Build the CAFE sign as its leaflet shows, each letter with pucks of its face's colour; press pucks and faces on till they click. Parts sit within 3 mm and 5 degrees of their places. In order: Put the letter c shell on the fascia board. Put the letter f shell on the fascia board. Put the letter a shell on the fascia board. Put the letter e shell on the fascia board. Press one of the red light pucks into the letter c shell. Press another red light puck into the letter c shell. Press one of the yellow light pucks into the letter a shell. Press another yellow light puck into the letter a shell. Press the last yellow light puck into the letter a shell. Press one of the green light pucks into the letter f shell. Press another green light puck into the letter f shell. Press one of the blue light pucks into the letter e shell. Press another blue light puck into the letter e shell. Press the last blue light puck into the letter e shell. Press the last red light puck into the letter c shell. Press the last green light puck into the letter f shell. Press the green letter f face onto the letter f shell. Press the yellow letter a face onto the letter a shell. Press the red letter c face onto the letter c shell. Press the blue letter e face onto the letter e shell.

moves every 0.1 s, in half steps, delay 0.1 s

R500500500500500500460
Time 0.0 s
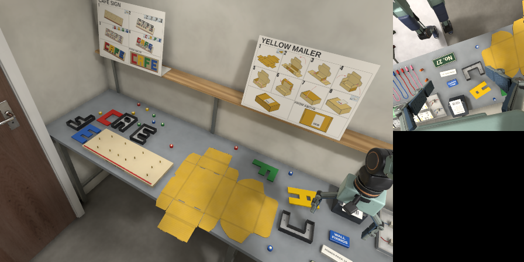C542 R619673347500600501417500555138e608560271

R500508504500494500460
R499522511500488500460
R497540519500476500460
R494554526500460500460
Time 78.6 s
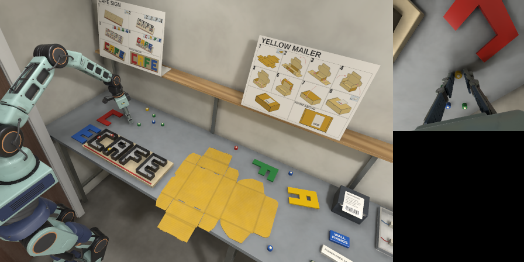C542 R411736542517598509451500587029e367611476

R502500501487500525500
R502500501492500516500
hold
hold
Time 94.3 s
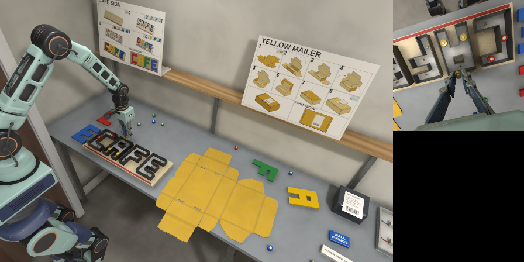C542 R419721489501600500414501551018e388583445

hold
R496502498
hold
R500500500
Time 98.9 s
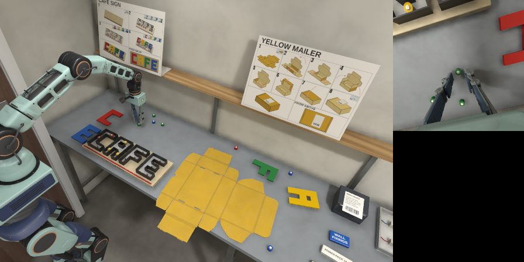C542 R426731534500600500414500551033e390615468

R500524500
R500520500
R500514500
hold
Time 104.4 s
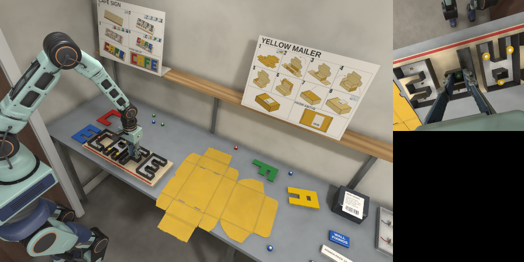C542 R434730463500600501414500551026e401584434

R500478500
R500468500
R500466504500500500507
R501476525
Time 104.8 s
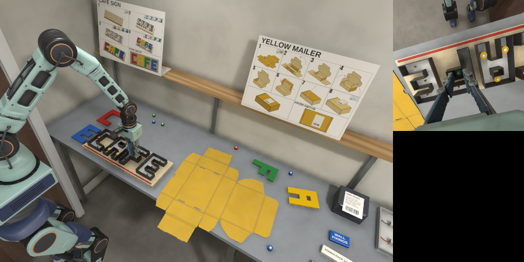C542 R434725463500600501414500551026e399581432

R505488552
R510500579
R511504599
R510506610504500497500
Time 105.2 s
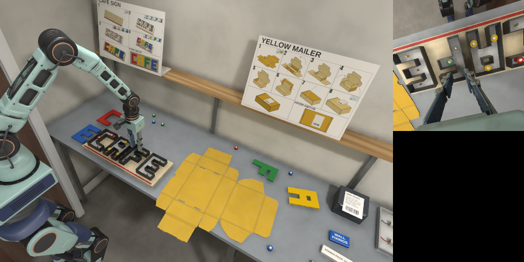C542 R436722476500600500414500551033e397583436

R510506614510500494500
R512506614516500490500
R512504611520500487500
R511504613522500487500
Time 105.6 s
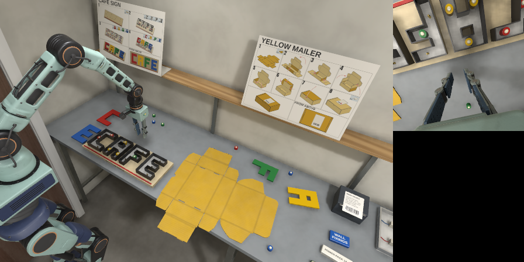C542 R438724501504600508414500551033e396590447

R509506612522500487500
R512506611522500487500
R512504611522500487500
R512506611521500488500
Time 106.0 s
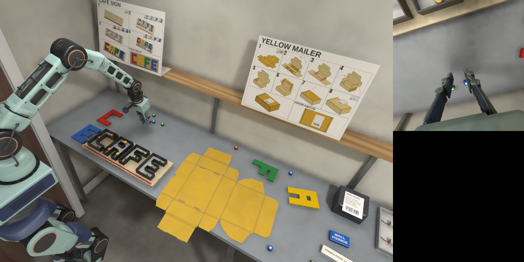C542 R440725525513596523414500551033e394597455

R510506606519500489500
R509506594516500490500
R509506576511500492500
R510512552507500495500
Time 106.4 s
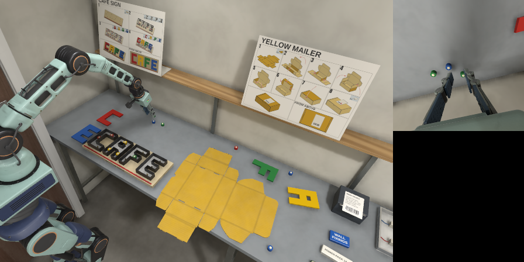C542 R441726547520592534414499551033e392607463

R507516530
R505510512
R503502504503500499500
hold
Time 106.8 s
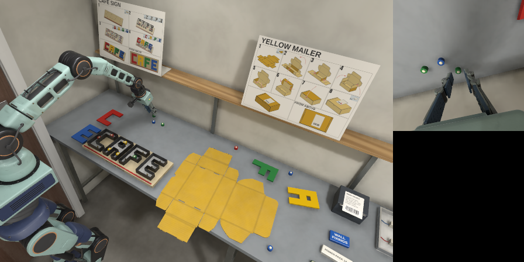C542 R443728553521591536414500551033e391613467

hold
R503510504
R505520507
R506526510
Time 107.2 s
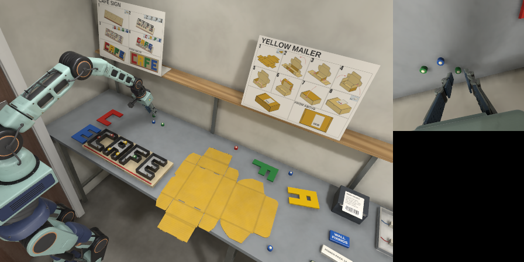C542 R443730553521591536414500551033e392614467

R508524511
R504520509
R504514506
R503508504
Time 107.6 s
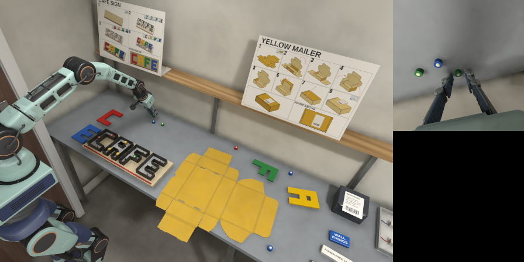C542 R444735555521591536414500551033e393620468

hold
R500502500
R498500499500500500476
hold
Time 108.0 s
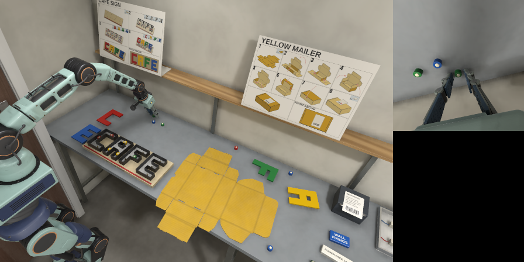C542 R445735556521591536414500551033e393621469

R500500500
hold
hold
hold
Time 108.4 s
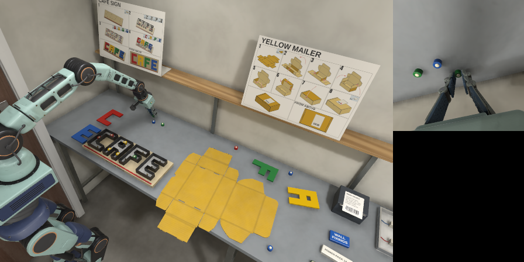C542 R444735556521591536414500551019e393621469

hold
hold
R501486494
R504470484
R516462459
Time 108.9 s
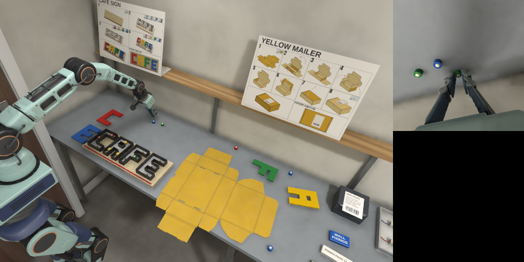C542 R444734555521591536414500551018e393620468

R531470433
R549482411
R558494397
R564500389
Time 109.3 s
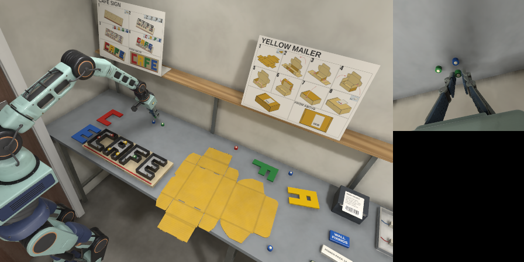C542 R451728542522590537414500552018e398609460

R563500393
R563500393
R561504396
R549516415
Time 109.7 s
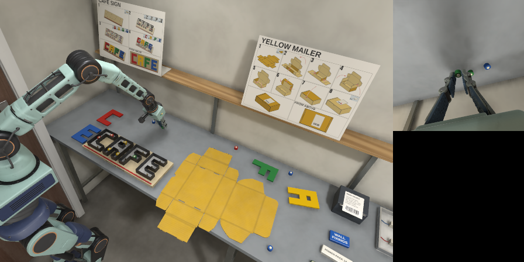C542 R465728518522591536414500552018e410603444

R536532437
R520536465
R508530488
R502518496
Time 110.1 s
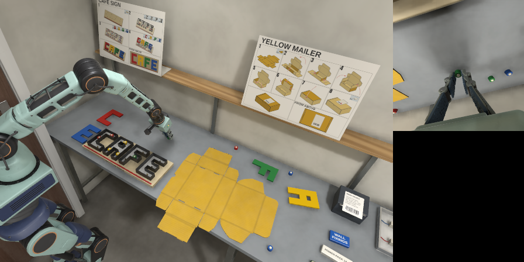C542 R473733504521591537414500551018e418606434

R500508500500500500510
hold
hold
hold
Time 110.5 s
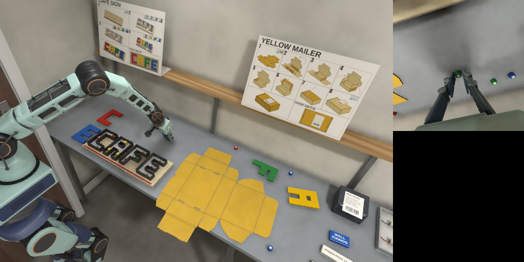C542 R473735504521591536414500551028e419607434

R500502500497500501500
R502502501485500508500
R504502502471500517500
R504502506462500523500
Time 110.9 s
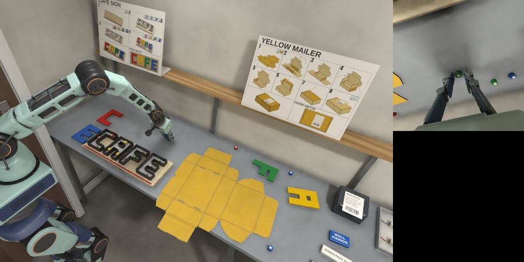C542 R474735504519593532414500551029e418608436

R504500506459500524500
R501500507466500519500
R500500504476500513500
R501500503487500507500
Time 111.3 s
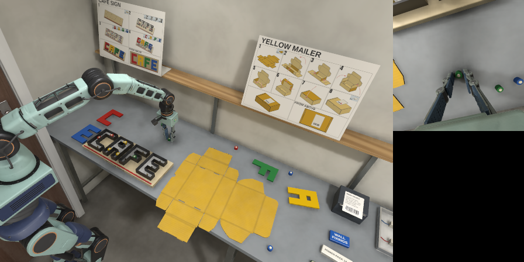C542 R474736505503600505414500551029e416623449

R502500501
hold
hold
R500500500
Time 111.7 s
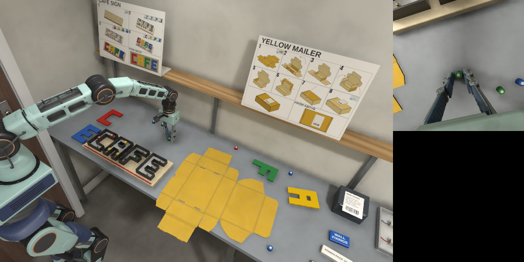C542 R474735505500600500414500551029e415630451

R498500499
hold
R500498500
hold
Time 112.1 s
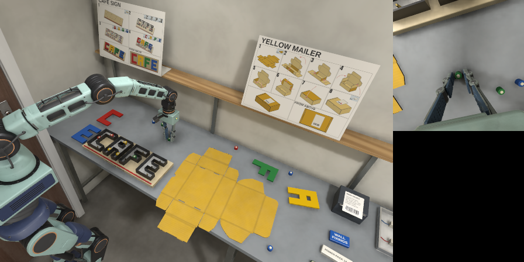C542 R474735505500600500414500551029e415629451

R500500500500500500480
hold
hold
hold
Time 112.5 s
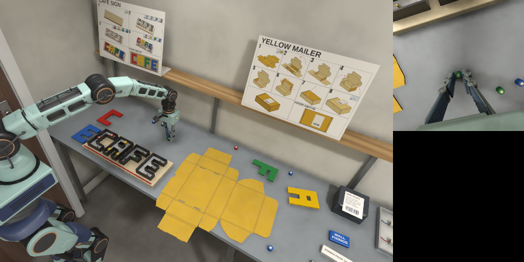C542 R474735505500600500414500551019e415629451

hold
hold
hold
hold
R497486496
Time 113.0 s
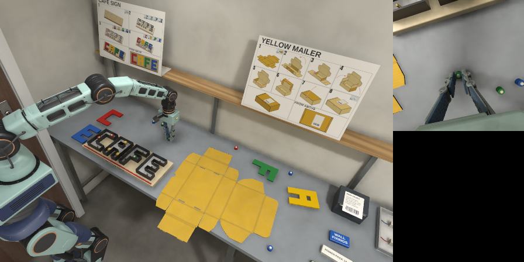C542 R474735505500600500414500551018e415629451

R491472491
R476466472
R455470451
R437470430
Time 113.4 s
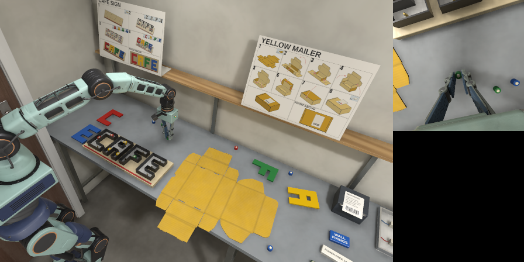C542 R471731502500600500414500551018e414620449

R426470420
R422474419
R424476419
R431478428
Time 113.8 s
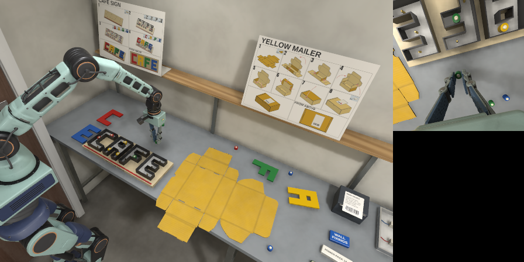C542 R457725486501600501414500551018e408597441

R445484441
R462496461
R476506477499500502500
R489508490
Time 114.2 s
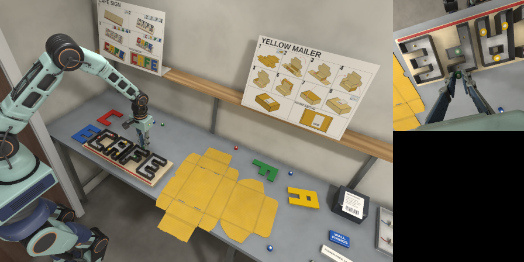C542 R445721473501600501414500551018e402585434

hold
hold
R500500500
hold
R500506500
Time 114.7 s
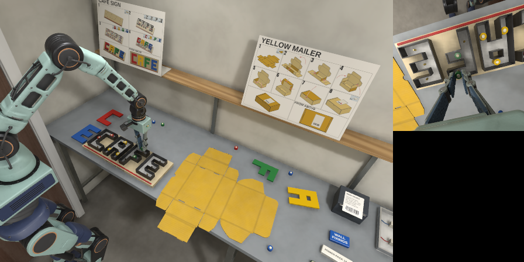C542 R443722472500600500414500551018e402585434

R500510500
R500514500
R500514500
R500512500
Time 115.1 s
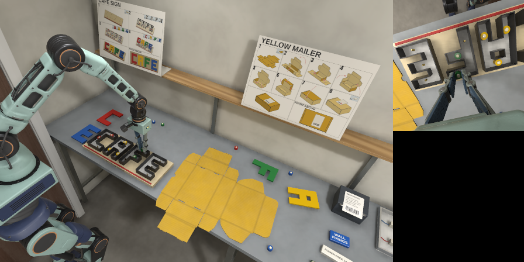C542 R443725472500600500414500551018e402586435

R500512500
R498514499
R500518500
R500522500
